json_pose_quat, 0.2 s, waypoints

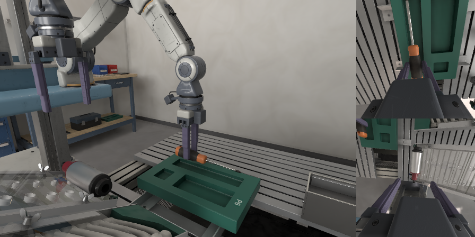R 575 -14 288, 0 0 -100, 0 -100 0, 80. L 747 236 110, 0 1 -100, 0 -100 -1, 32. Camera 1042 -246 384, -55 78 -29, 82 57 -1
{"right": {"position": [0.575, -0.014, 0.288], "rotation": [0.000, 1.000, 0.000, 0.000], "gripper": 0.080}, "left": {"position": [0.747, 0.236, 0.110], "rotation": [0.006, -1.000, 0.002, 0.002], "gripper": 0.032}}

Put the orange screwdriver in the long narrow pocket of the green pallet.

{"left": {"position": [0.748, 0.230, 0.103], "rotation": [0.004, -1.000, 0.002, 0.000], "gripper": 0.022}}
